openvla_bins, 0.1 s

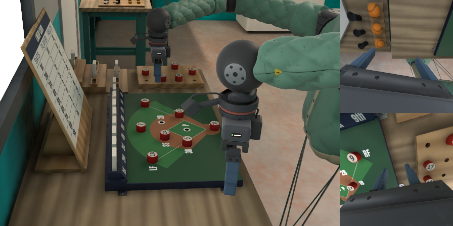R -47 -136 1661, -4 89 45, -11 -45 89, 46. L 114 107 851, -4 89 46, 13 -45 88, 110. Base. Camera 1538, 4 -89 -45

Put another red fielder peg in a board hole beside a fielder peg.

133 120 144 128 128 128 108 128 128 128 128 128 128 255 128 128 128
